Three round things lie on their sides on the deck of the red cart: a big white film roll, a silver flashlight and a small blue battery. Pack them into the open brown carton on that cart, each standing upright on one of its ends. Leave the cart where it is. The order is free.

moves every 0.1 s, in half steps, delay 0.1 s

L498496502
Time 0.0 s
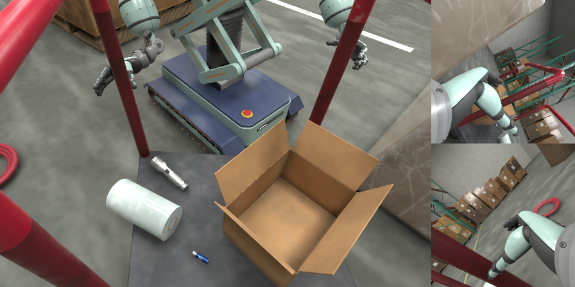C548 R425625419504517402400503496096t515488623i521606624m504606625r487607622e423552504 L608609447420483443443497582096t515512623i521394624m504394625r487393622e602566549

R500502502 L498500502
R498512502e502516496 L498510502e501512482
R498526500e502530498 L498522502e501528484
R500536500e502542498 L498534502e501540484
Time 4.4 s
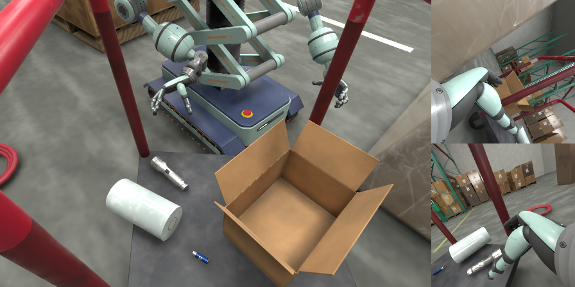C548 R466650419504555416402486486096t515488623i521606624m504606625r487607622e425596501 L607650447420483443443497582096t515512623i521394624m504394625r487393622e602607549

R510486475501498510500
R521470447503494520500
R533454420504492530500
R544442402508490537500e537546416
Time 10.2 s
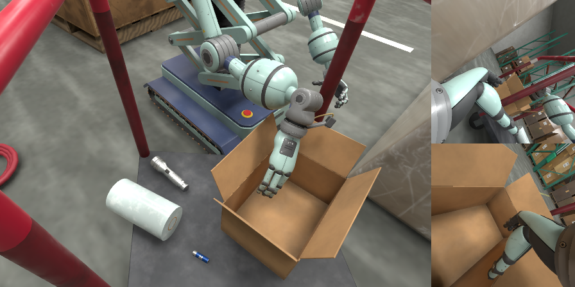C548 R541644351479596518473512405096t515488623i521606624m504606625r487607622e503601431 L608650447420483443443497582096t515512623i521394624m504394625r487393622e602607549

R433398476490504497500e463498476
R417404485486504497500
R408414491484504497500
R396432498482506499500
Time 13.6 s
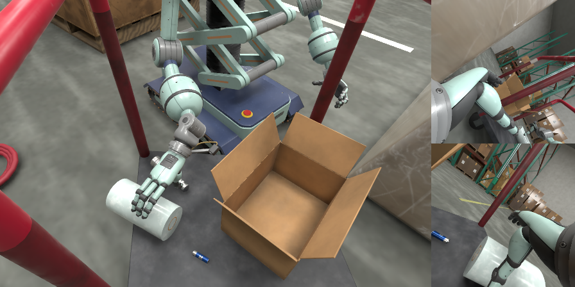C548 R467661337476590464456456421096t515465608i521628609m504628611r487627608e461614453 L607650447420483443443497582096t515512623i521394624m504394625r487393622e602607549

R492550494t500503502i500494504m500495504r500496503
R494544496
R496536496t500499500i500498502
R496528496t500501501m500499501
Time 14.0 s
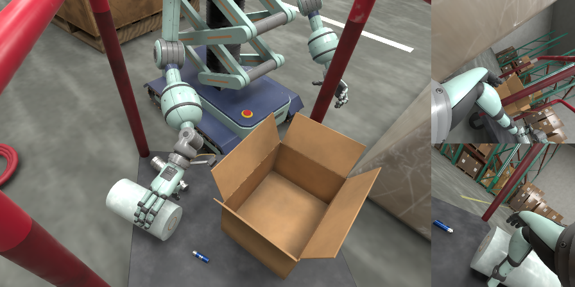C548 R466673335475590463456456422096t515472613i521619615m504620616r487620614e463613448 L607650447420483443443497582096t515512623i521394624m504394625r487393622e602607549

R496524498500498500500t500502502
R496518498t500501500i500498501m500498501
R496516500t500506503i500495502m500497501
Rt500501500i501500500m500499500
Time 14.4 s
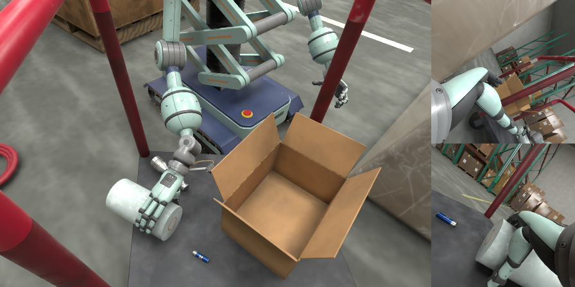C548 R465678334476590463457456421096t515474615i521618616m504619617r487620614e464612445 L607650447420483443443497582096t515512623i521394624m504394625r487393622e602607549

Ri500502499m500501500
hold
hold
hold
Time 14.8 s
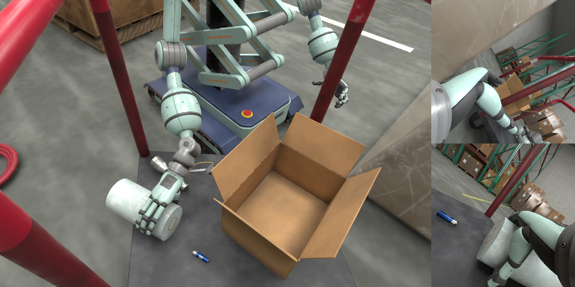C548 R465679334475590463457456421096t515475615i521619616m504619618r487620614e464612445 L607650447420483443443497582096t515512623i521394624m504394625r487393622e602607549

hold
hold
R502498502
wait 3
Rt500503502i500497502m500496502r500496503
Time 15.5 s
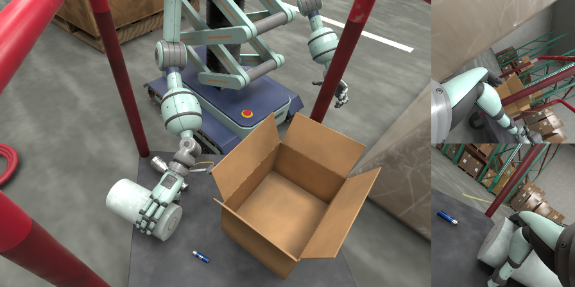C548 R465679334475590463457456421096t515475615i521619616m504619618r487620614e464612445 L607650447420483443443497582096t515512623i521394624m504394625r487393622e602607549

Rt500505503i500495504m500494504r500494504
Rr500494504
Ri500494504m500495503r500494503
Ri500492504m500495503r500494503
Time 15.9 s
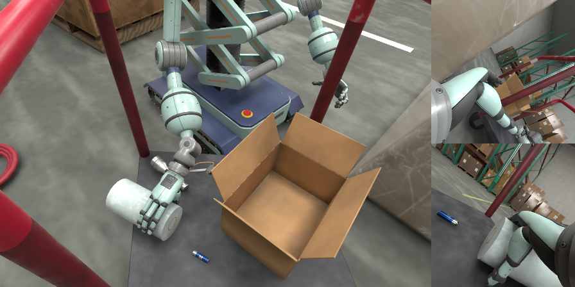C548 R465679334475590463457456421096t515480618i521614620m504613622r488613618e464612445 L607650447420483443443497582096t515512623i521394624m504394625r487393622e602607549

Rt500502501i500492504m500495503r500494503
Rt500502502i500496502m500495503r500495502
Rt500503502i500499500m500495502r500496501
Rt500504503m500494501r500496501
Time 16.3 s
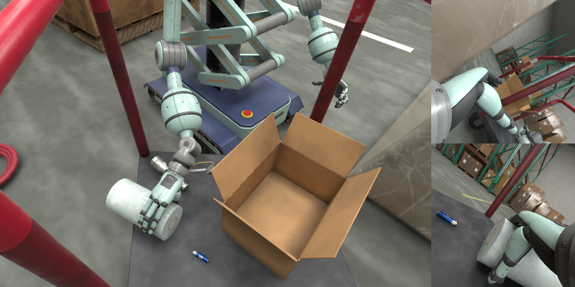C548 R465678334475590463457456421096t515481620i521609623m504608625r488607621e464612445 L607650447420483443443497582096t515512623i521394624m504394625r487393622e602607549

Rt500506503m500495500r500495500
Rm500495500r500494500
Rt500511503i500496501m500498500r500499500
Rt501528506i500487504m500493501r500495501
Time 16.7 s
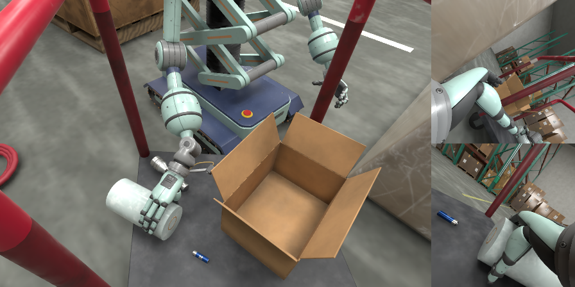C548 R465679334476590463457456421096t515483621i521609622m504604625r487604621e464612445 L607650447420483443443497582096t515512623i521394624m504394625r487393622e602607549

Rt501543504i500478505m500488501r500492502
Rt501543502i500476505m500484501r500490502
Rt500540502r501489502
Rm501483501
Rt499539502m501484501
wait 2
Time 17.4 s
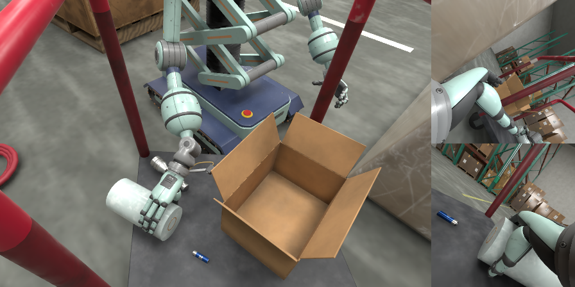C548 R465679334476590463457456421096t516490623i521606623m504604625r487604621e464612445 L607650447420483443443497582096t515512623i521394624m504394625r487393622e602607549

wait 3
R504490498498500494500t498540502
R510480495495500490500
R517466489491500485500
R523454485487500479500
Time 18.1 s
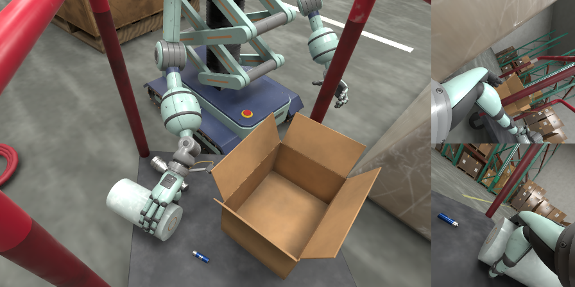C548 R466678334479590462455457422096t514490623i521606623m504604625r487605621e464613446 L607650447420483443443497582096t515512623i521394624m504394625r487393622e602607549

R525446483484500473500
R525436483482502471500
R523434483480502469500
R521438483480504469500
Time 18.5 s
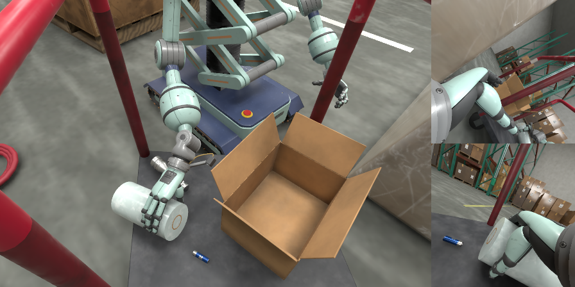C548 R471670331495588453447458426096t513490623i521606623m504604625r487605621e463613449 L607650447420483443443497582096t515512623i521394624m504394625r487393622e602607549

R511446487480506471500t500539502
R509448486480506469500
R503452488480508471500
R501458490482508473500e508500494
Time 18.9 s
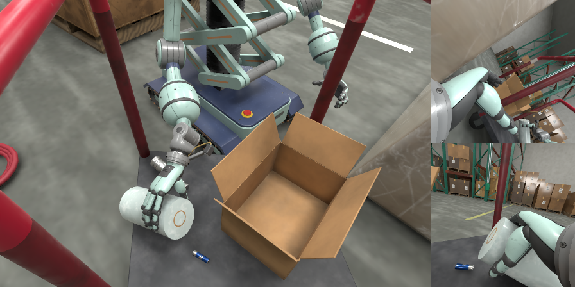C548 R475660327513579441434462435096t514490623i520606623m504604626r487605621e464614451 L607650447420483443443496582096t515512623i521394624m504394625r487393622e602607549

R494462494482510473500e498498494
R488464497480512473500t501538502i500478504m501483501r501488502e494498494
R488470499480512473500e498500496
R488474501479512475500e500500496
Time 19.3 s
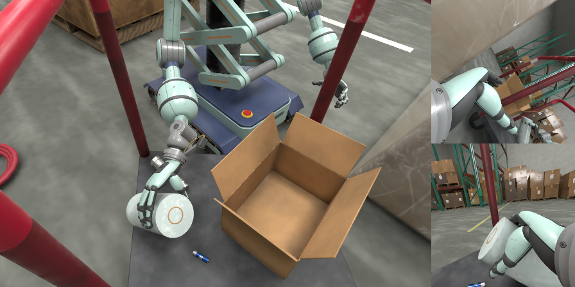C548 R474653325524566428422469446096t513490623i520606623m503604626r487605621e463614453 L607650447420483443443497582096t515512623i521394624m504394625r487393622e602607549

R486478507479512475500e498500498
R481480511479512475500e494500500
R481484513479512477500e494500500
R481486515479512479500e498500502
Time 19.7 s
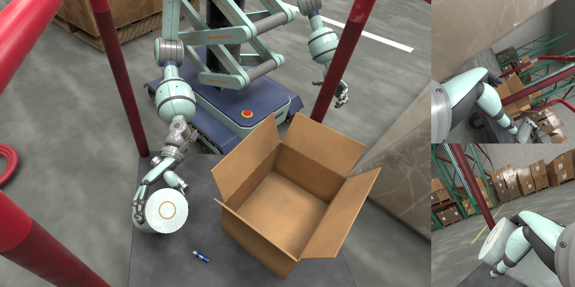C548 R471649325528548417412478458096t513490623i520606623m503604626r487605621e461614455 L607650447420483443443497582096t515512623i521394624m504394625r487393622e602607549

R477490521481510479500t503537502
R474494527481508481500
R474496529483508483500
R476496527485506485500
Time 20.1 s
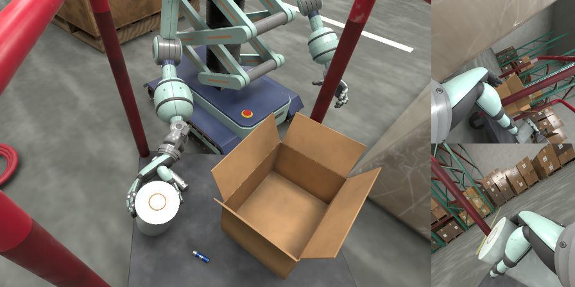C548 R466647329528530409407487467096t513490623i520606623m503605626r487605621e459615458 L607650447420483443443497582096t515512623i521394624m504394625r487393622e602607549

R479496525487504487500
R479498523487504487500
R483498519489504489500
R485498517490502491500
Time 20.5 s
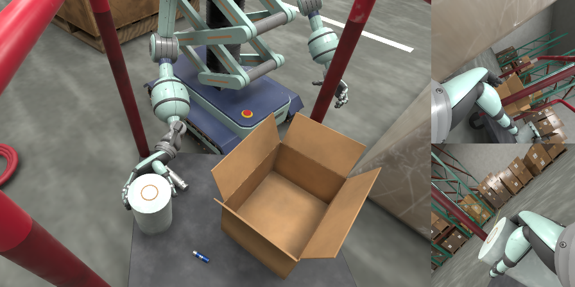C548 R461648334527515405404494472096t514490623i519606623m503605626r486605621e456614462 L607650447420483443443497582096t515512623i521394624m504394625r487393622e602607549

R487498515492502494500r502487503
R487498513492502494500
R489498511494500494500
R491498510496500496500
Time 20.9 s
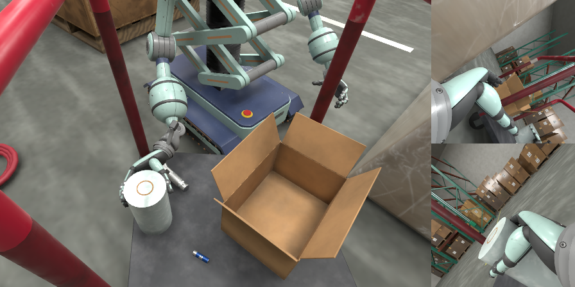C548 R459649337526507404404498473096t514490623i520606623m503605626r487605622e453614462 L607650447420483443443497582096t515512623i521394624m504394625r487393622e602607549

R494498508496500498500t502535503m501482501r502488502e506502494
R496498506496500498500
R498498504
hold
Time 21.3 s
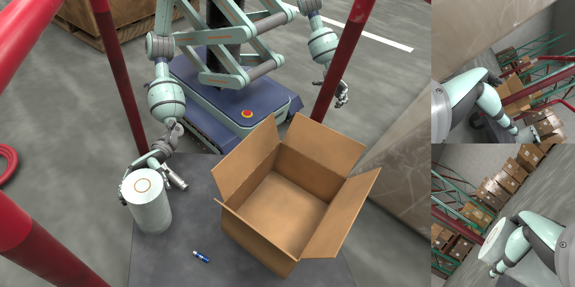C548 R458649339527504404404499473096t514489623i520606623m503604626r487605622e453614463 L607650447420483443443497582096t515512623i521394624m504394625r487393622e602607549

hold
R500500500t501527503i500484504m501487501r501491502
R500500500500500498500t500509502i500495502m500496501r500497501
Rt499500500i499500500m500501500r500501500
R500498500500500500500t499499500i500499500
Rt499499500i500499500r500501500
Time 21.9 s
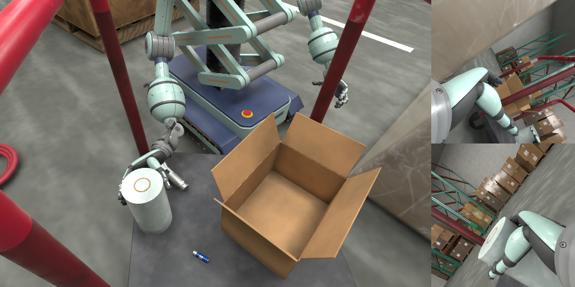C548 R457649339527503404404500473096t514487622i519609622m503606626r487607621e453614463 L607650447420483443443497582096t515512623i521394624m504394625r487393622e602607549

Rm500500499
Rt501501500i500502498m500503498r500503499
Rt502498499i501508495m500507496r500506497
Rt503492495i501515490m501510494r500509495
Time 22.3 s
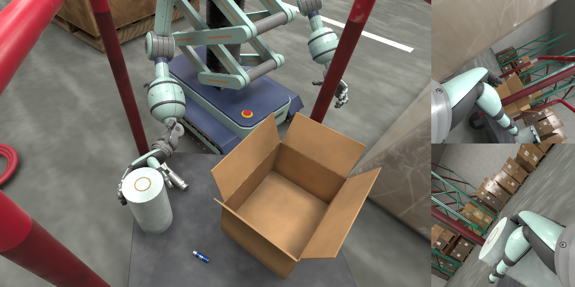C548 R458649339527503404404499473096t513483621i520609621m503608624r487608621e453614463 L607650447420483443443497582096t515512623i521394624m504394625r487393622e602607549

R496502502t505489493i501516490m501512493r501510493
Rt503487490i501514490m501512492r501511492
Rt501486488m500512491r501511492
Rt496489486m500510492r500509493
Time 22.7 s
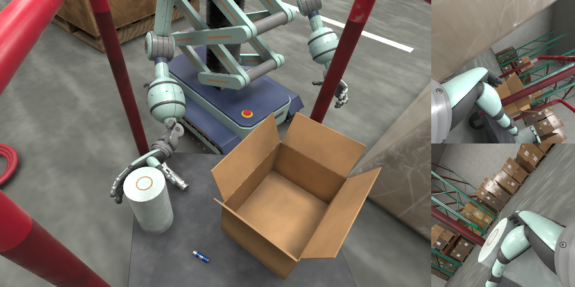C548 R457649339527503404404499473096t516469612i521628609m504622616r488621613e453614463 L607650447420483443443497582096t515512623i521394624m504394625r487393622e602607549

Rt495494489m500505496r500506495
hold
Rt494498494
R500500504t499498495
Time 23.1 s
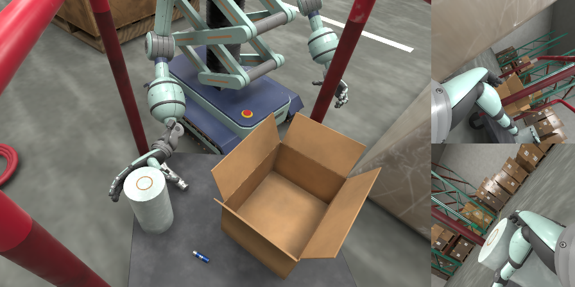C548 R457649339527503404404500473096t509463604i521630607m504629610r488629606e453614463 L607650447420483443443497582096t515512623i521394624m504394625r487393622e602607549

R497488518t502498496
R496474536t505498496e484500533
R497460556t507500501i500499501e457490550
R496450566500498500500t506500502i500498501e445484557
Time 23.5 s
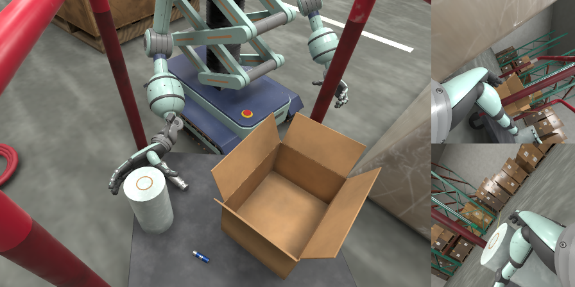C548 R457644346526504404404500474096t510465606i521630607m504629610r488629606e448613471 L607650447420483443443497582096t515512623i521394624m504394625r487393622e602607549

R496452566t505500502i500498502e445478551
R497458558e457480542
R497464548e472484534
R498472538500498500500e477486525
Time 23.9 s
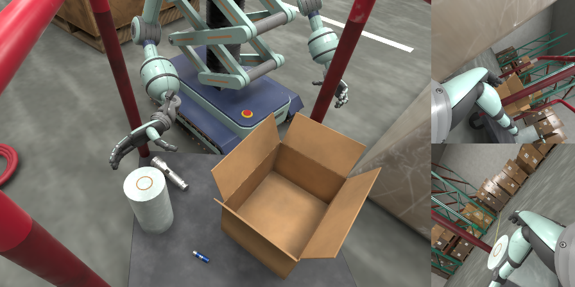C548 R456636358527504404404500473096t515465608i521628609m504629610r488629606e439609480 L608650447420483443443497582096t515512623i521394624m504394625r487393622e602607549

R497484522e486492507
hold
hold
hold
hold
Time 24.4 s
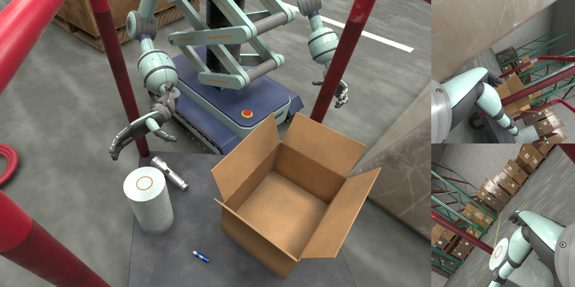C548 R456633361528505404404500472096t515465608i521628609m504629610r488629606e435607485 L607650447420483443443497582096t515512623i521394624m504394625r487393622e602607549

R500500500
hold
R500500500
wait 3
R504496498498498502500
R512492493498494502500
R521486485496490504500e513508487
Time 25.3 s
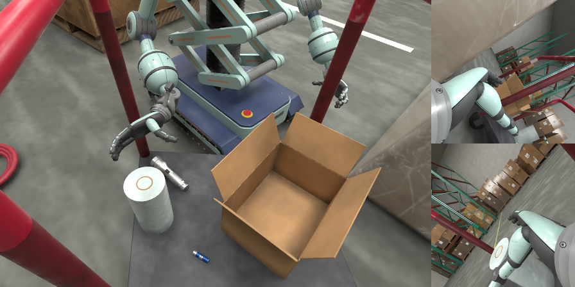C548 R456633361528504404404499472096t515465608i521628609m504629610r488629606e435607484 L607650447420483443443497582096t515512623i521394624m504394625r487393622e602607549

R531480480494486506500e519512485
R539476476492482506500e517512481
R546474475492476508500e517510477
R554472471491474510500e519510475
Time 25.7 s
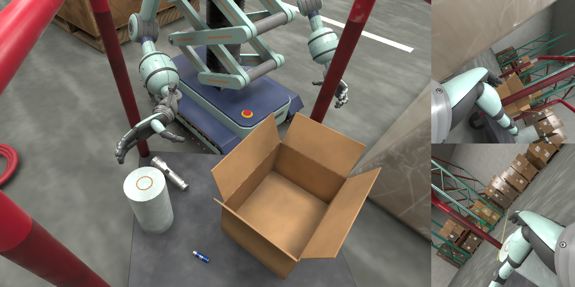C548 R465628356540501408409494460096t515465608i521628609m504629610r488629606e437609481 L607650447420483443443497582096t515512623i521394624m504394625r487393622e602607549

R562472470493472514500e524512471
R568472470495468516500e526514469
R572478472497466520500e526514467
R572484472499466522500e528514464
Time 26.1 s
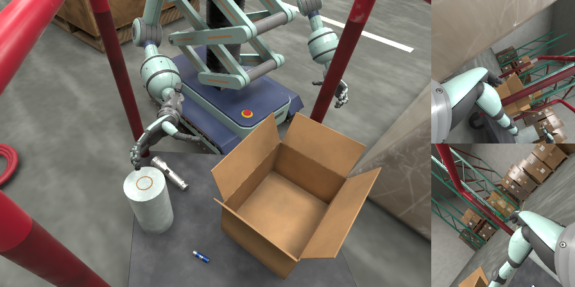C548 R480622350559502420421482441096t515465608i521628609m504629610r488629606e441611476 L607650447420483443443497582096t515512623i521394624m504394625r487393622e602607549

R572490472501468524500e532512462
R566500472504470528500e534510460
R560508471510472533500e535510458
R550518473516476533500e535510458
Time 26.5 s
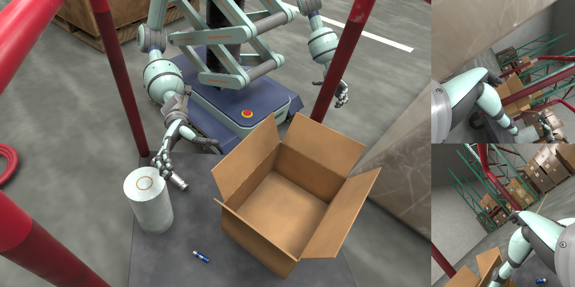C548 R496622344575517436443469424096t515465608i521628609m504629610r488629606e447613469 L607650447420483443443497582096t515512623i521394624m504394625r487393622e602607549

R538526472518478535500e539508458
R524538469524484541500e543508454
R512538471526490540500e541506454
R492540473530498540500e541502456
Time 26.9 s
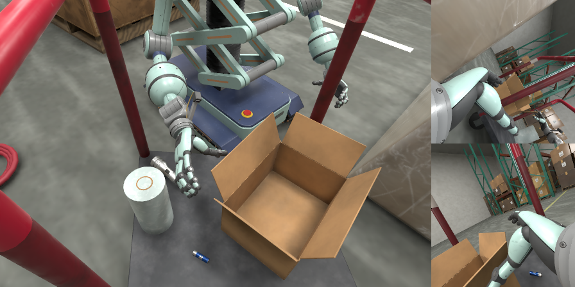C548 R503628338576542451461468413096t515465608i521628609m504629610r488629606e452614463 L607650447420483443443497582096t515512623i521394624m504394625r487393622e602607549

R476538473532504540500e541500454
R463536476532510538500e539498454
R451532481532516536500e539498456
R443526485532522534500e539496458
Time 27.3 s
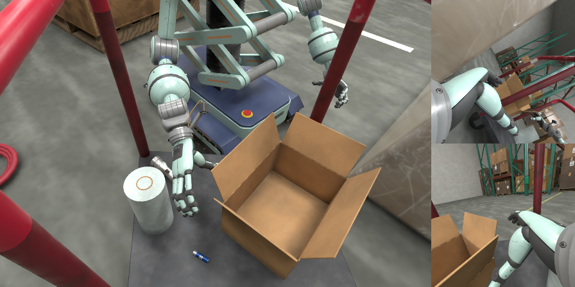C548 R499638333558572463468479408096t515465608i521628609m504629610r488629606e459614454 L607650447420483443443497582096t515512623i521394624m504394625r487393622e602607549

R434520490532526532500
R432512498532530530500
R430506504529532526500
R431500510527532524500e532490464
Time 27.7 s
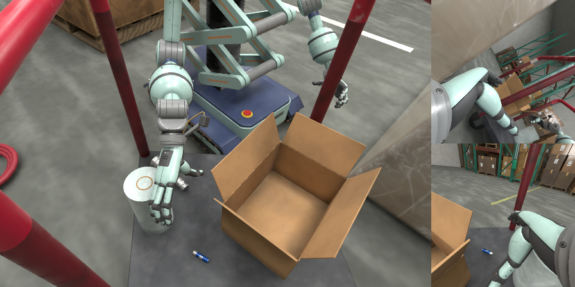C548 R484644330533591475454492412096t515465608i521628609m504629610r488629606e465613447 L607650447420483443443497582096t515512623i521394624m504394625r487393622e602607549

R435494514525532521500e532490464
R445490517523532519500e528488466
R451488521521532517500e524488469
R457486521517528513500e522488473
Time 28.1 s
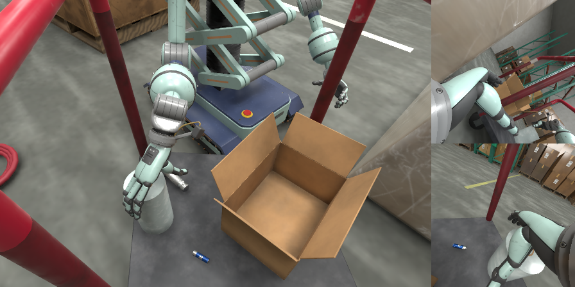C548 R468643334511599489432499427096t515465608i521628609m504629610r488629606e471611440 L608650447420483443443497582096t515512623i521394624m504394625r487393622e602607549

R463486520513524511500e517490477
R471486516512520509500e515492477
R477488515510516507500e513492481
R485490513506512506500
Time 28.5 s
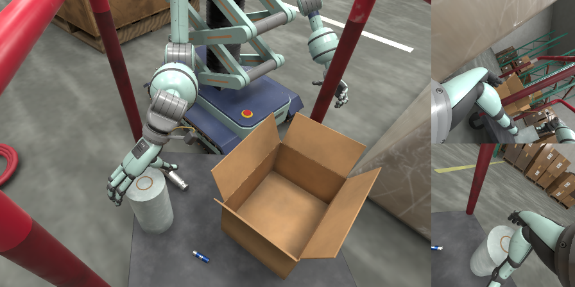C548 R460641338503600497421500438096t515465608i521628609m504629610r488629606e473610437 L607650447420483443443497582096t515512623i521394624m504394625r487393622e602607549

R491494510504508504500
hold
hold
R500512500i500498501m500499501r500499501
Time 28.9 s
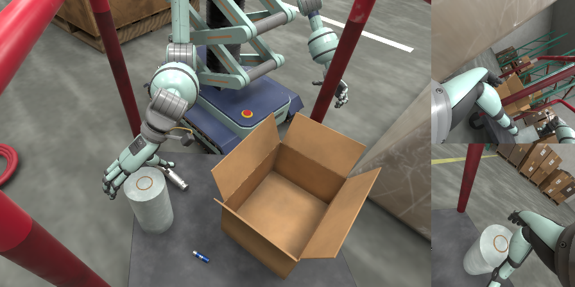C548 R458640340500600500417500444096t515465608i521628609m504629610r488629606e474609436 L607650447420483443443497582096t515512623i521394624m504394625r487393622e602607549

R500522498t500504504i500495504m500495504r500496504
R502526498i500495504m500494504r500495504
R502522498t500505504i500495504m500494504r500495504
R500518498t500504503i500495504m500495504r500494504
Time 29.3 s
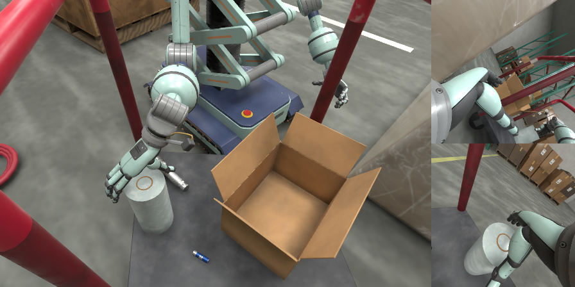C548 R459645339500600500417500444096t515468611i521623613m504624614r488625610e474609436 L607650447420483443443497582096t515512623i521394624m504394625r487393622e602607549

R500512498
R500506500
R500502502t500502501i500498501m500500499r500496503
Rm500500499
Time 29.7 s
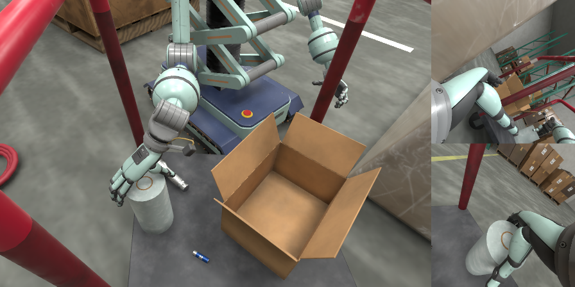C548 R459647339500600500417500444096t515471613i521619616m504620617r488620613e474609436 L607650447420483443443497582096t515512623i521394624m504394625r487393622e602607549

Rt500504502i500497501m500498500r500495503
Rm500498501
Rt500504502i500496502m500497502r500497502
Rt500504502i500496502m500497502r500498502
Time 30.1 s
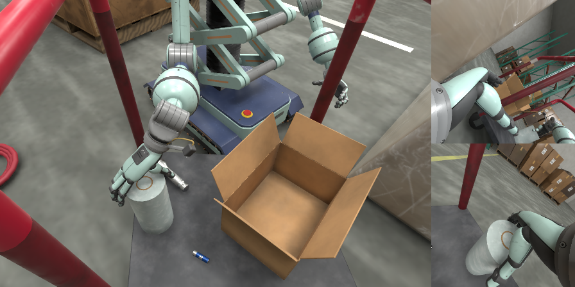C548 R459647339500600500417500444096t515475615i521616617m504618617r488615617e474610437 L607650447420483443443497582096t515512623i521394624m504394625r487393622e602607549

Rt500501502i500501501m500500502
Rt500504503i500499502m500497503r500496503
Ri500498502m500497503r500495503
Rt500504502i500494503m500495503r500494503
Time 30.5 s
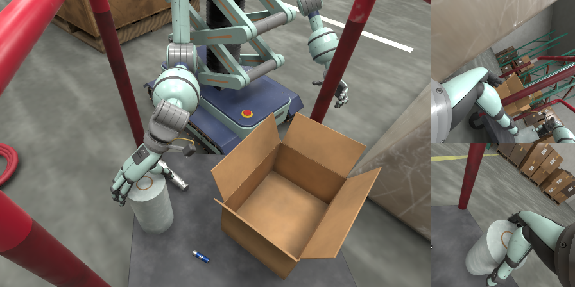C548 R459647339500600500417500444096t515478618i521615619m504617619r488612619e474610437 L607650447420483443443497582096t515512623i521394624m504394625r487393622e602607549

Rt500498499i500494503m500495503r500494501
Ri500499500m500495503r500494501
Ri500501500m500495503r499495500
Rm500495502r499495500
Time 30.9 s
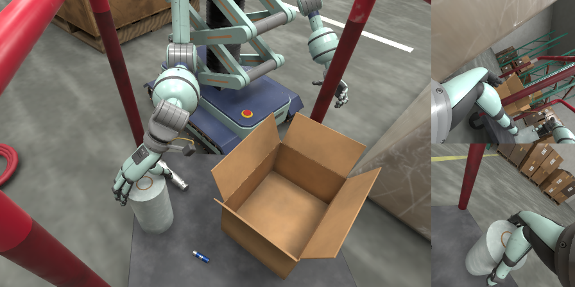C548 R459647339500600500417500444096t515478618i521612621m504610624r488604622e474609437 L607650447420483443443497582096t515512623i521394624m504394625r487393622e602607549

Rm500494501r500495500
Rm500495500r500495500
Rm500495500r500495500
Rt500508503i500493503m500498501r500503500
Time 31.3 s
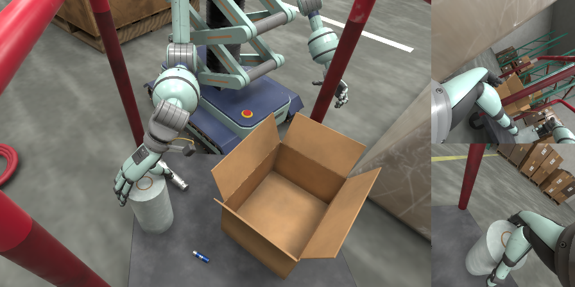C548 R459647339500600500417500444096t515477618i521614620m504604625r487599621e474609437 L607650447420483443443497582096t515512623i521394624m504394625r487393622e602607549

Rt500523506i500484505m500493501
Rt501538507i499476506m500488501
Rt501538504i499474505m500485500r500499501
Ri499475505m500483500r500495501
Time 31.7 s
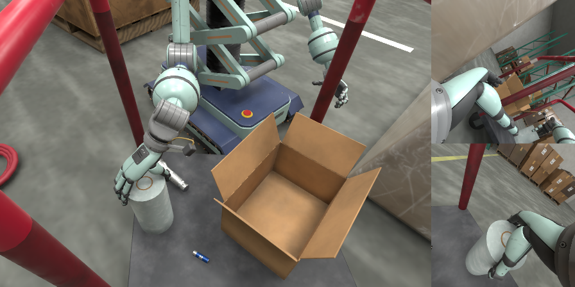C548 R459647339500600500418500443096t515489621i521608622m504604625r487601622e474609437 L607650448420483443443497582096t515512623i521394624m504394625r487393622e602607549

Rm501482500r500494501
Rm501481500
Rr501498500
hold
hold
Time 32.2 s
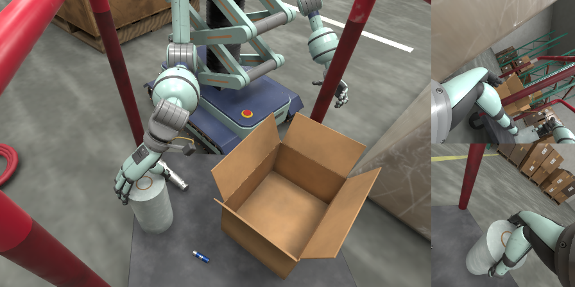C548 R459647339500600500417500444096t515490622i521608622m504604625r487600622e474610437 L607650448420483443443497582096t515512623i521394624m504394625r487393622e602607549

hold
Rt499530502i499476506
hold
hold
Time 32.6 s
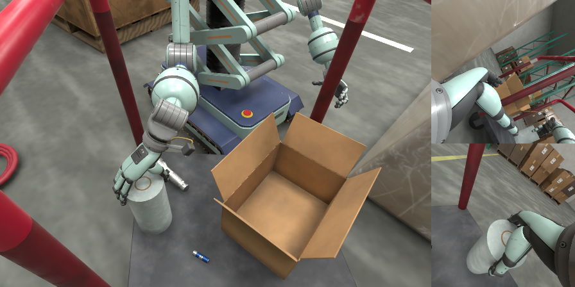C548 R458647339500600500417500444096t515492623i522611621m504606625r487602621e474609437 L607650447420483443443497582096t515512623i521394624m504394625r487393622e602607549

hold
R502498500m501478501r500494501
R502492500
R502486500500500500500
R502478498t498528501r501492502
R502470498
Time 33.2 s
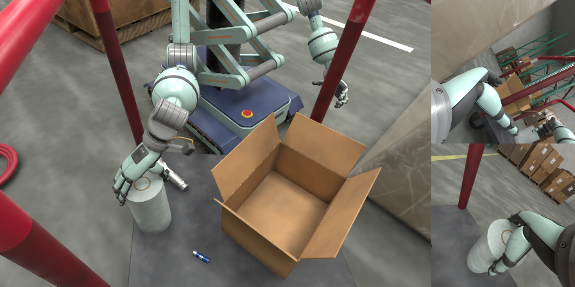C548 R459646339500600501417501444096t516492623i522615619m503608625r487603621e474610437 L607650447420483443443497582096t515512623i521394624m504394625r487393622e602607549

R500462498
R498462498t496527501i498469508r502493501
R498460500
R498468500
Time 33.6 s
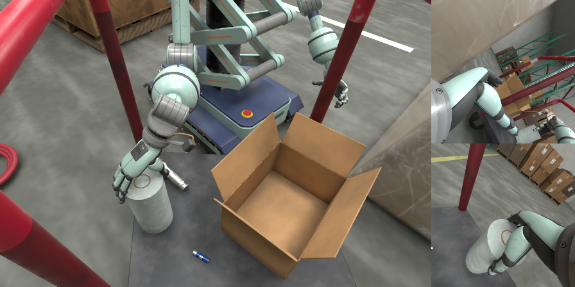C548 R459642339500600501417501444096t517492623i522614620m504608625r487603622e475609436 L607650447420483443443496582096t515512623i521394624m504394625r487393622e602607549

Rt495526501m502476501
hold
hold
Rt495526501i498468508
